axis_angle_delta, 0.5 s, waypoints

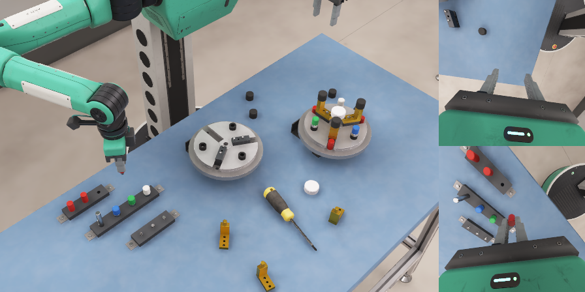R 394 -507 102, 0 0 -100, -82 57 0, 15. L 394 237 198, 0 0 -100, -100 0 0, 56. Base. Camera 1193 -872 1116, -50 43 -75, 66 75 0

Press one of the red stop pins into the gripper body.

right position: 8.1 18.2 4.8; rotation: 0.00 0.03 1.00 3.1; gripper: 0.0
left position: 0.0 0.0 0.0
base: 0.0 0.0 0.0
